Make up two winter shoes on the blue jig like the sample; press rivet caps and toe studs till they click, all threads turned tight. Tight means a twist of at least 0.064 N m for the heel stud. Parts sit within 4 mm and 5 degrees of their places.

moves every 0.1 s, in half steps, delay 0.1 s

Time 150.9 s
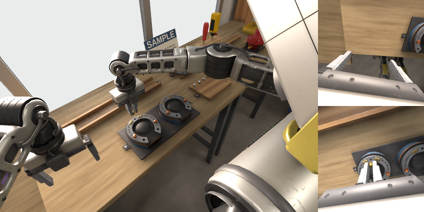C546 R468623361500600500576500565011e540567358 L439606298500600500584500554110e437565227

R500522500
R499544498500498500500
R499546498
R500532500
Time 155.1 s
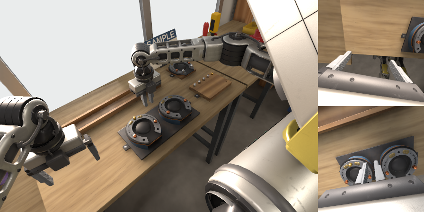C546 R485623375500600500578500562019e555567373 L439606298500600500584500554110e437565227

R585500571498508499500
R585500571499506498500
R583500571501506498500
R583500571500508500500
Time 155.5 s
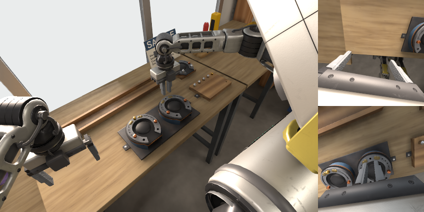C546 R503622391500600500581500558019e573567383 L439606298500600500584500554110e437565227

R583500571500508500500
R583502571500508500500
R583502571501506498500
R583500571501506498500
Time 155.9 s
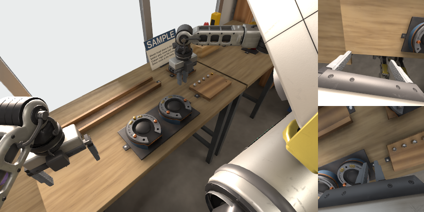C546 R522623406500600500585500553019e590567387 L439606298500600500584500554110e437565227

R583500571500508500500
R583500571500508500500
R585500571500508500500
R583500571501508498500
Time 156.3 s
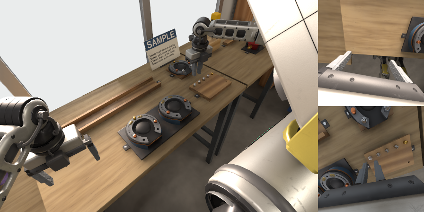C546 R540622422500600500588500548019e603567388 L439606298500600500584500554110e437565227

R583502571501506498500
R580510568500506500500
R575520562500506500500
R551532545500504500500
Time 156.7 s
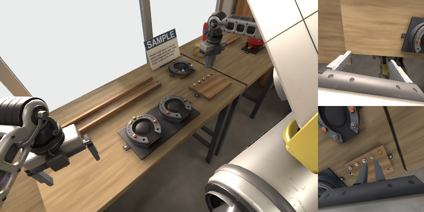C546 R559624437500600500590500544019e610568387 L439606298500600500584500554110e437565227

R526536524
R508524509502502499500
hold
hold
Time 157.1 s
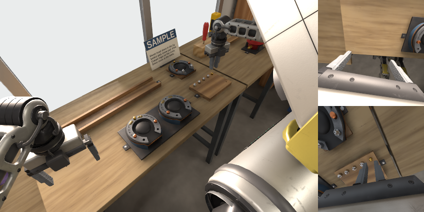C546 R564630442500600500591500542019e611570387 L439606298500600500584500554110e437565227

R500500500500500500500
R500504500
R500522500
R498542499
R500546500
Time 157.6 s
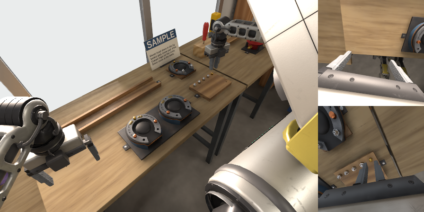C546 R564631442500600500591500542019e611571387 L439606298500600500584500554110e437565227

R499536502
R500520500
hold
hold
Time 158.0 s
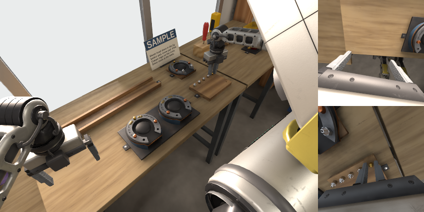C546 R564639442500600500591500542019e610575387 L439606298500600500584500554110e437565227

hold
R500500500499500502481
hold
hold
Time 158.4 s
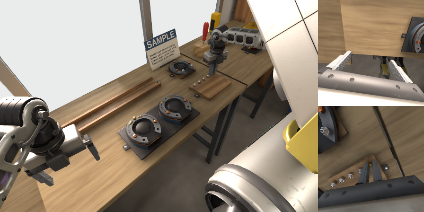C546 R564639442500600500591500542011e610575387 L439606298500600500584500554110e437565227

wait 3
R500472500e501480502
R495444496
R477428481500498500500
R456430464498494499500
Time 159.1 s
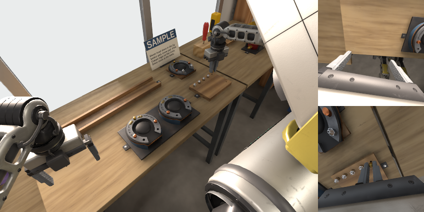C546 R564633441500600500591500542011e611571387 L439606298500600500584500554110e437565227

R438450450498492499500
R425476438500490500500
R418494432500490500500
R416498431500490500500
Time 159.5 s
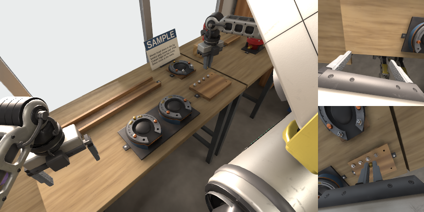C546 R551623431500600500588500547011e608567387 L439606298500600500584500554110e437565227

R418500432500488500500
R418502432500488500500
R418502432500490500500
R416500431499490502500
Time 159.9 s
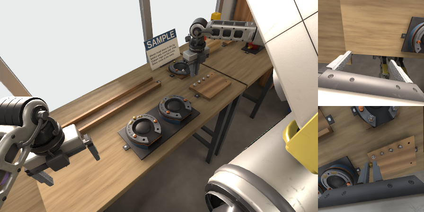C546 R533622416500600500584500554011e599567388 L439606298500600500584500554110e437565227

R418498432499490502500
R418500432498488499500
R419500434498488499500
R425500438500490500500
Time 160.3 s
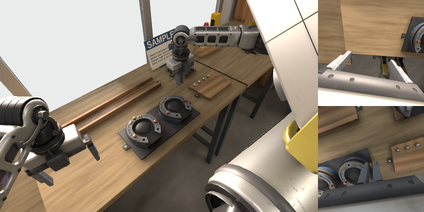C546 R514622401500600500579500561011e585567386 L439606298500600500584500554110e437565227

R440500451501492502500
R458500467
R480500484500498500500
hold
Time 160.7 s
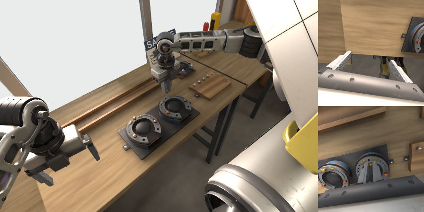C546 R501622390500600500576500565011e573567383 L439606298500600500584500554110e437565227

hold
hold
R500500500
R500504500
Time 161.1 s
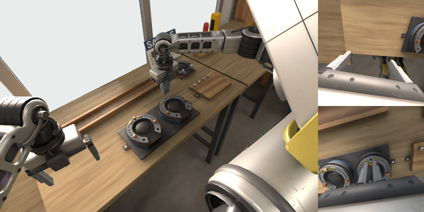C546 R500622389500600500575500566011e572567382 L439606298500600500584500554110e437565227

R501524498e502506501
R501544498e500512500
R501544498
R500532500
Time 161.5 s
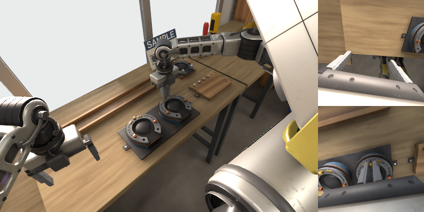C546 R500629389500600500575500566011e572569382 L439606298500600500584500554110e437565227

R500516500
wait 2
R500504500
R500500500498500499510
R500500500498500499508
